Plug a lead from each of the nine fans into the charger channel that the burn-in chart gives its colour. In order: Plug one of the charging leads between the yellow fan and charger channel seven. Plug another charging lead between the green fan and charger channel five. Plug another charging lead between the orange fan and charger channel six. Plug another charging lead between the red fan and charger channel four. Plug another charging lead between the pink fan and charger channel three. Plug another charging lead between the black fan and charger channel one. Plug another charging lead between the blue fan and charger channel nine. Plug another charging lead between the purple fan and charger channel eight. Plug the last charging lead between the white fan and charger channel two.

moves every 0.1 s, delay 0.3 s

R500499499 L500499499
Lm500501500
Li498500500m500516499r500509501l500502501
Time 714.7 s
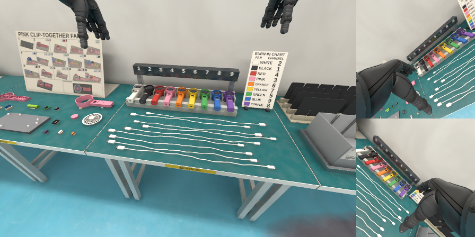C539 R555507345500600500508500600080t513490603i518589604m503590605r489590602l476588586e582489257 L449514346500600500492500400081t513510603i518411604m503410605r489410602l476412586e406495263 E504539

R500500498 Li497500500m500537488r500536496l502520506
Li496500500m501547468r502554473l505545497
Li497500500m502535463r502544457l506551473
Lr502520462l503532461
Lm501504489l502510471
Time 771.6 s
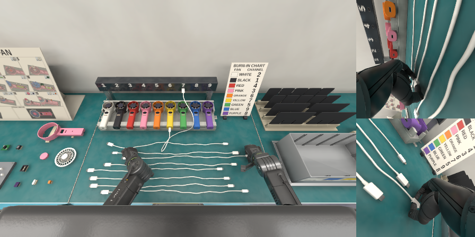C556 R586671309521598501499500600003t514527591i515550591m505536562r492534556l482533550e584612213 L435670306432573499502500400007t514474590i515447592m505463562r492466556l482467550e431620219 E500556

Rm500500497r500500498l500500498 Lm500500497
Rt500503499i500496499r500500498l500500498 Lr500500497
Rm500500497r500500498l500500498 Lm500500497l500500498
Rr500500498 Lr500500498
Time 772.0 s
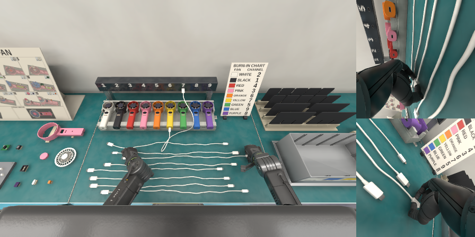C556 R586671309521598501499500600002t515528590i516549591m505536559r492534553l483533547e584612213 L435670306432573499502500400005t514473590i515448591m506463561r492466555l482467549e431620219 E500556

Lm500500497r500500498l500500498
Rm500501499r499501498l500501499
Lm500500497r500500498l500500498
hold
Rt500505498i501495498r500501499 L500501499t501496499i501506498r499499498l500499499
R499498499t501510495i502490495r500501500 L500499498t501491496i502511495e503500497
R499495498t502515492i503486492r500501499l500501499 L501496498t502486493i503515492l500499499e506500494
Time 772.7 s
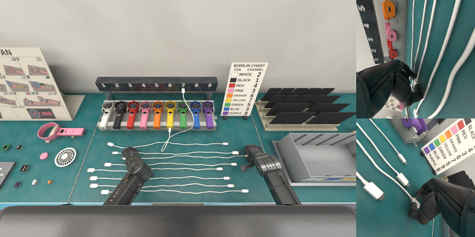C556 R586671309521598501499500600003t515528590i515549591m505537555r491534549l482534545e584612213 L435670306432573499502500400005t514473589i515448591m506463555r492466550l482467545e431620219 E500556

R498490497t501513493i502488493m500500499r500501499 L502490496500501500500t502485493i503515492m500499499r500499499
R497486494500498500500t501509496i502492496m500500498l500501499 L504485494500502500500t502487494i503514493
R495482487500494500500t501507497i501494497r500501499 L505481486500506500500t501492497i502509496m500499499r500499498l500499499e498494480
R494481479500490500500l500500499 L506479477500510500500t501494497i502507496m500500499
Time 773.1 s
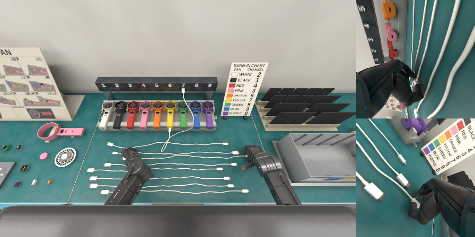C556 R586670308521598500499500600002t515528590i516548591m505537555r492535548l482535544e584612212 L435669306432573499502500400005t515473590i515449591m506463554r491465549l482466544e432620218 E500556

R493481469500486500500t501507497i499493496 L507477469500515500500t501493497i502508496r500499499
R492481463500482500500t501509496i500491495 L508477468500519500500t501491496i501509495
R489480467500480500500t501511495i501490494 L511477482500521500500t501489495i501511494
R484479476500478500500t502512494i503488493 L513477501500522500500t501488494i502512493
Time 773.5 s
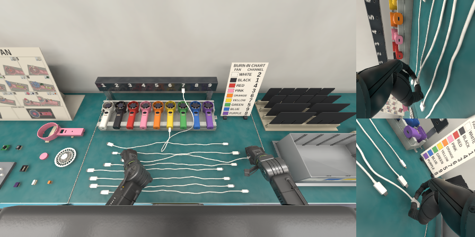C556 R584664303521598502491500600002t515528590i517549591m505537553r492536547l482535543e588609208 L437663300432573504493500400005t515474590i516449592m506462553r491464547l482465543e431618211 E500556

R475479494500478500500t502514493i503487492 L515477522500522500500t501486493i502513492
R468479510499478500500t502515492i503486491 L516477538500522500500t501485492i501515491
R463479520499479500500 L517477546500522500500t502484492
R460480525499478501500 L518477548500522500500t504485492
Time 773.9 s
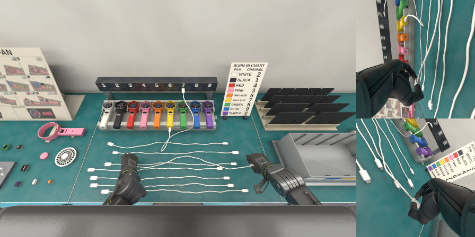C556 R580657294520598508467499594002t515528590i515548591m505537553r492536547l481535543e599596201 L442654297435573522468500405005t515473590i520450592m506462553r492464547l482464543e421612204 E500556

R457483525500478501500 L518476548500522500500
R455485525500478501500 L518476548500522499500
R453487524500478500500 L517477548500522499500
R452489524500478500500 L517478549500522499500
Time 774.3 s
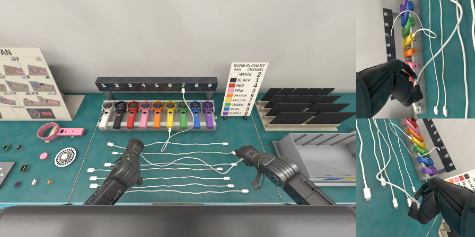C556 R568651298518598511446500584002t515528590i516549591m505537553r492536547l481535543e607593210 L448647310442573536447499415005t514473590i516449592m506462553r492464547l482464543e414614217 E500556

R451489523500478501500 L517479550500522499500
R451490523500478501500 L517479550500522499500
R452489523500478501500e478519547 L517479550501522499500
R452489523500478501500 L517479550501522499500
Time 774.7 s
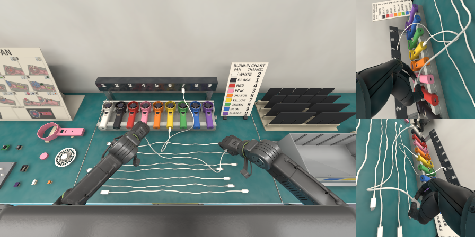C556 R550646308515598516424501565002t515528590i516548591m505537553r492536547l481535543e608598227 L456638330455573551424499435005t516474590i516450592m506462553r492464547l482464543e408613236 E500556

R451489523500478501500 L517480550500522499500
R451489523501478501500 L518481550500523499500
R452490524501478501500 L517483550500523499500
R454492524501479501500 L515485549500522499500
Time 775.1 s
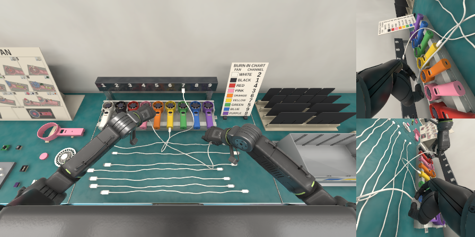C556 R533642316509598518410501543002t515528590i516548591m505537553r492536547l481535543e601605243 L463632348470573562410499457005t516474590i516450592m506462553r492464547l482464543e405608255 E500556

R458496524500480500500 L512489547500520499500
R463499522500482500500 L509494543500518499500
R473501518500486500500 L506497534500514499500
R482501513501490501500 L504498523500510499500
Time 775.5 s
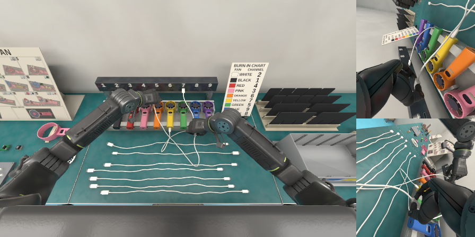C556 R516640325504598520402500518002t515528590i516549591m505537553r492536547l481535543e591608260 L469627365488573567402499483005t516474590i516450592m506462553r492464547l482464543e405598274 E500556

R491501506 L503498512
R496500502 Lt501486493i502513492
Rt502513493i502487491 L501498500501501500500t500491496i501508495
Rt501508497i501491495r500500499 Lt500493497i501506497
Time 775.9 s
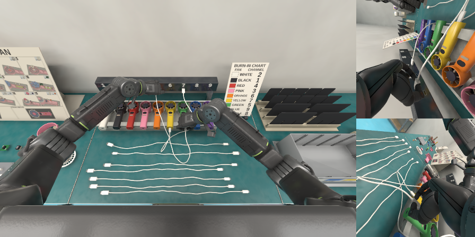C556 R507640331501598521400500501002t515528590i516549592m505537553r492536547l481535543e582607271 L472626376499574568400500499005t516474590i516450592m506462553r492464547l482464543e410591285 E500556

Rt501506497i501493496
L500500499
Li501507496
hold
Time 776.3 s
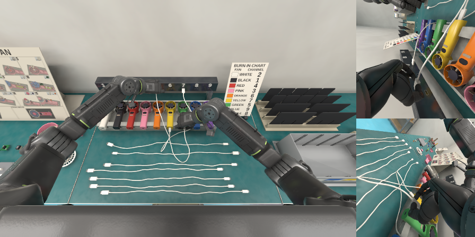C556 R506640331500598521400500500002t515528590i515548591m505537553r492536547l481535543e581607272 L472626377500573568400500500005t516474590i516449592m506462553r492464547l482464543e411590286 E500556

R501499498 L501499498
L501498497
hold
R501500499
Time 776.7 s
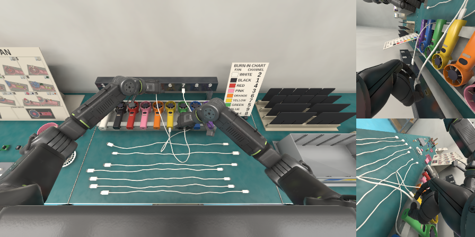C556 R506641331500598521400500500002t515528590i516548591m505537553r492536546l481535542e581607272 L472626377500573568400500500005t516474590i516450592m506462553r492464547l482464543e411591286 E500556

hold
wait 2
R500505499499500500500 L500504500499500500500
R500513500499501501500 L499510502499501501500
R499523501498501503500 L498517505498502501500
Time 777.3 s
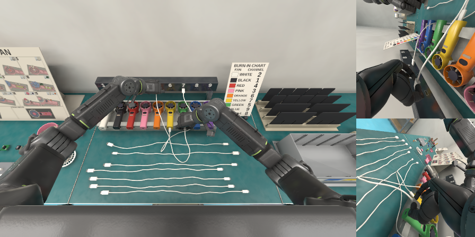C556 R507641331500598521400500500002t515528590i516548591m505537553r492536546l481535542e581607272 L472626377500573568400500500005t516474590i516450592m506462553r492464547l482464543e410591286 E500556

R499529502498502504500 L498521507498503501500
R499533503498502504500 L499518509498502501500
R499532503498502503500t502508497i501492495 L499512509
R500527504499501503500t502510496i501490494 L500505507t500492496
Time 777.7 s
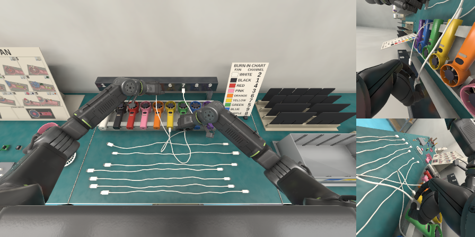C556 R506646332498598519400498501002t515528590i516548591m505537553r492536546l481535542e580608271 L472630378501574567400499502005t516474590i516450592m506462553r492464547l482464543e412591287 E500556

R500519505499501502500t502511495i501489493 L500502505t500493497
R500510506t502513494i502488492
R500504506t501509496i501492495
R500500504t501506498i500493496 L500499499
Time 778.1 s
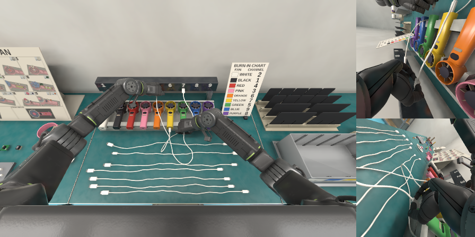C556 R506657333494598517400494503002t516528590i516548591m505537553r492536546l481535542e577610269 L472634382501575566400499503005t516474590i516449592m506462553r492464547l482464543e416591289 E500556

hold
hold
Rt500507497
hold
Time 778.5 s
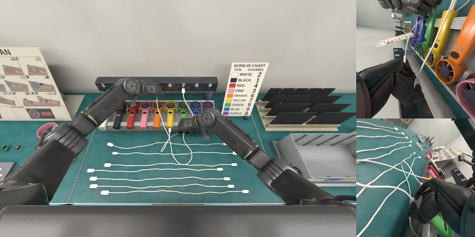C556 R506659335494599516400493504002t516528591i517548591m505537553r492536546l481535542e575610270 L472634382501575566400499503005t516474590i516449592m506462553r492464547l482464543e417591289 E500556

hold
R500499500502498498500 L500499499
R499499501502497496500 L500499500
R499499504502497496500 L500498503500501499500
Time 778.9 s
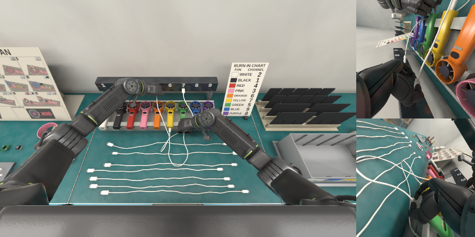C556 R506659335494598516400493504002t516528591i517548591m505537553r492536546l481535542e575610271 L472634382501575566400499503005t516474590i516449592m506462553r492464547l482464543e417591289 E500556

R499499507 L500499506
R500499506 L501499505
Rt501508497
R501500502t500509496i500491495 Lt500491496i501508496
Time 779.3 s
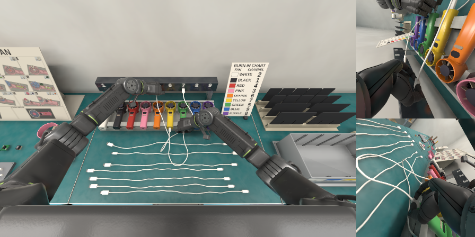C556 R506659337497598518400497501002t515528591i517548591m505537553r492536546l481535542e575609272 L472634383502575566400499504005t516474590i516449592m506462553r492464547l482464543e418591290 E500556

Rt501511495i501490494 Lt500490495i501509495
Rt501512494i502489493 L500499501t500488494i501511494
Rt501514493i502487492 Lt500486493i502512493
Rt501515492i501486490 Lt501485492i503514492
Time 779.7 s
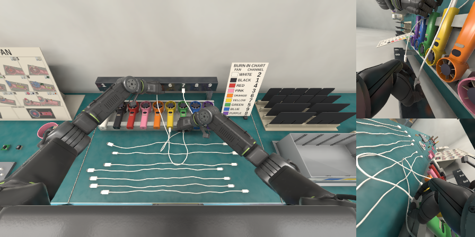C556 R506659338497598518400497500002t516528591i515548591m505537553r492536546l481535542e574609274 L472634384502575566400500504005t516474590i516449592m506462553r492464547l482464543e419591291 E500556

Lt501484492
L500499501
R502500503500499498500t500515492 L500499503500501501500
R502500504500497496500 L500499505500503503500
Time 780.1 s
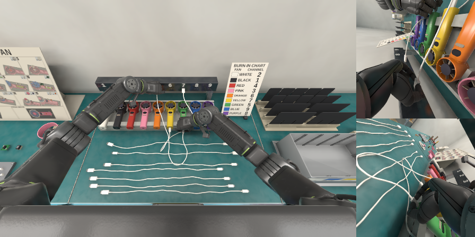C556 R506659338497598518400497500002t517528591i515548591m505537553r492536546l481535542e574609274 L472634384502575566400500504005t516474590i515449591m506462553r492464547l482464543e419591291 E500556

R502500505500496496500 L500499505500503503500
hold
hold
R502500504
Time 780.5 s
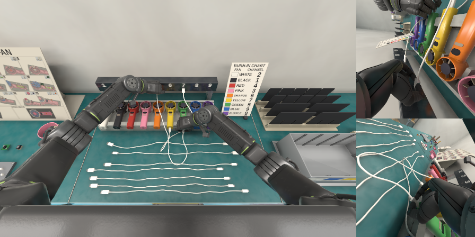C556 R506659339500598518400500498002t518528591i515548591m505537553r492536546l481535542e573609275 L472634385503575566400498506005t517474590i515449591m506462553r492464547l482464543e420590292 E500556

hold
hold
hold
R502500505500496500500t499519488i504483487 L500501504500504502500t499481489i504518489
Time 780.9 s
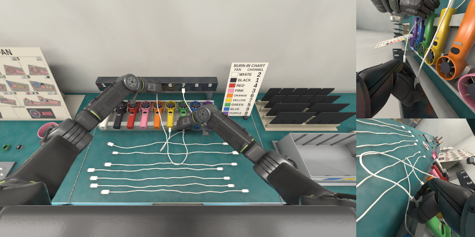C556 R506659339501598518400502496002t518528591i515548591m505537553r492536546l481535542e573608276 L472634386502575566400497507005t517473590i515449591m506462553r492464547l482464543e421590293 E500556

R501500506500493499500t499520487i505482486 L500501506500506503500t499480488i504519488
R501500507500494499500t499521487i505481486 L501501506501506503500t499479487i504520487
R501500506
R501500506500499500500 L501501505500501501500
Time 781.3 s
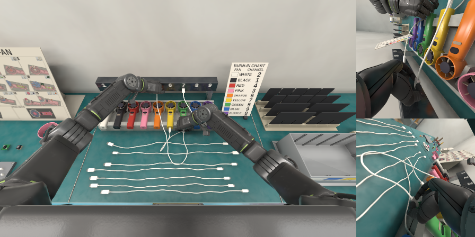C556 R506659339501598518400502493002t518528591i515548591m505537553r492536546l481535542e573608277 L472634386503576565401496510005t517473590i515449591m506462553r492464547l482464543e421590294 E500556

hold
hold
hold
hold
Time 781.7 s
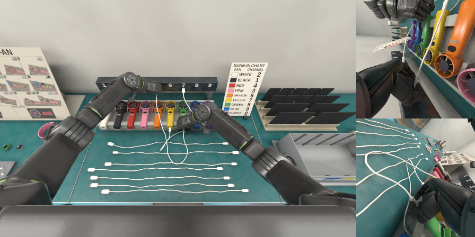C556 R506659340501598518401503489002t518528591i515548591m505537553r492536546l481535542e572607279 L472634387504575566401494513005t517473590i516449592m506462553r492464547l482464543e422589295 E500556

R501501506500497501500 L502501507500499498500
R501501508500494501500 L502501508500499497500
Rt497521486i504481485 L502502509500499497500
L502502508
hold
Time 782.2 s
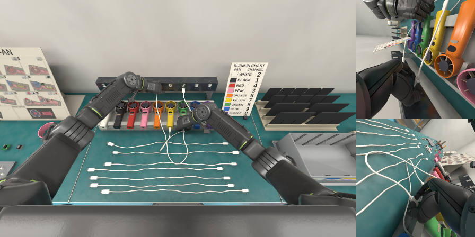C556 R506659340500598518401502488002t519528591i515548591m505537553r492536546l481535542e572607279 L472634387504575566401494513005t518473590i516449592m506462553r492464547l482464543e422589296 E500556

R501500505
hold
Lt499484491i503516490
R500500507 L502500502t499494497i501506497
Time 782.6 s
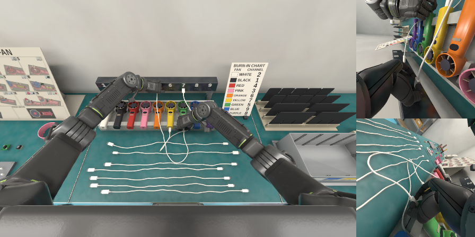C556 R506659341499598518401502484002t518528591i516548591m505537553r492536546l481535542e571606280 L472635388505575566401496512005t517473590i516449592m506462553r492464547l482464543e423589295 E500556

R500500508500501500500 L502500501t500501500i500499500
Rt500521485i504481486 L501501500t500501500
R501499507 L501501499t500502500i500497501
Lt500503500i500497500
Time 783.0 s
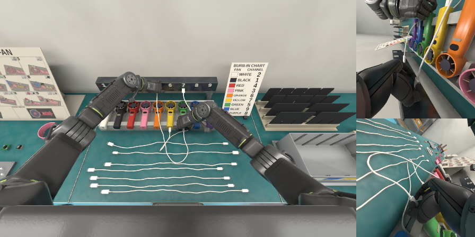C556 R506659341499598518401502484002t518528591i516548591m505537553r492536546l481535542e571606280 L472634388505575566401496512005t517474590i515449592m506462553r492464547l482464543e423589296 E500556

R501499504t498519488i504480486 Lt499505501i499495500m500500502r500501501l500501501
Lt497505501m500501505r500500503l500500502
Lt497501500m500502506r500501504l500501503
L500500499m500501506l501502505
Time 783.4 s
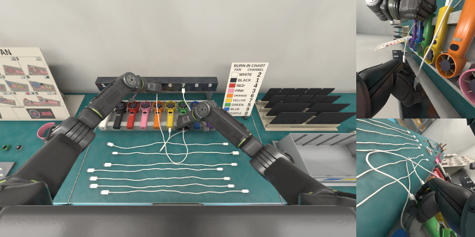C556 R506659341499598518401502484000t520530589i515548591m505537553r492536546l481535542e570606280 L472635387506575566401497512010t518477590i516446592m506462553r492464547l482465543e423589294 E500556

Lm500500505r500502504
Lr500501504l500500502
Lr500501503l500500501
Ll500500501
